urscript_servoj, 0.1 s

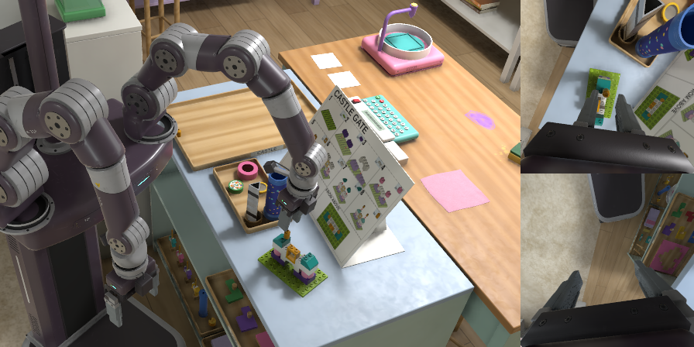R joints -12 13 37 119 0 11 12, 324 -134 148, 0 0 -100, 0 100 0, 94. L joints 14 28 36 83 -5 40 -17, 428 289 144, -14 2 -99, 12 99 0, 33. Torso joints 737. Base. Camera 985 -687 1325, -41 61 -68, 79 61 7
servoj([-0.2061, 0.2319, 0.6393, 2.0715, -0.0013, 0.1998, 0.2071]) # right
rq_move(0) # right
servoj([0.2364, 0.4920, 0.6350, 1.4498, -0.0793, 0.6916, -0.2934]) # left
rq_move(167) # left
set_torso([0.737])
set_base([0.000, 0.000, 0.0000])

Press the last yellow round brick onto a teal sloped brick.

servoj([-0.2070, 0.2314, 0.6394, 2.0720, -0.0020, 0.1992, 0.2088]) # right
servoj([0.2810, 0.3647, 0.6169, 1.5355, -0.0643, 0.7584, -0.3095]) # left
set_base([0.000, 0.000, 0.0001])
